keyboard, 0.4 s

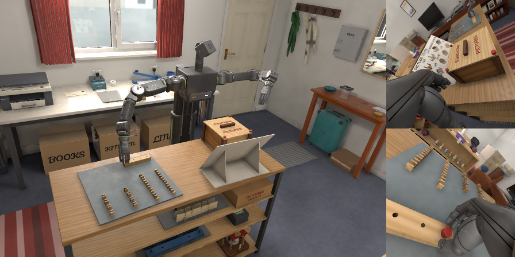R -313 1028 1400, 0 100 0, 25 0 -97, 29, tips 12 18 104, 18 60 105, 3 60 105, -11 61 102, -23 62 92. L 581 781 1911, 0 100 0, 48 0 88, 81, tips 13 10 103, 18 -89 104, 3 -90 105, -11 -90 102, -24 -88 86. Base. Camera 1079, 4 48 87, 100 -9 0

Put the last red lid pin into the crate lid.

R> x8 thumb 0 5 0 index 0 -6 0 middle 0 -5 0 ring 0 -5 0 little 0 -5 0
